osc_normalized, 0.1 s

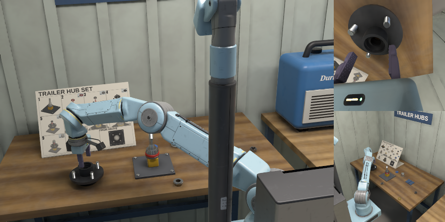R 505 541 101, 0 -1 -100, -96 26 0, 72. Base. Camera -688 385 791, 91 -13 -39, -16 -99 -4

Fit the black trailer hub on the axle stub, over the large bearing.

[0.006, 0.007, -0.035, 0.000, 0.002, -0.007, -1.00, 0.000, 0.000, 0.000]
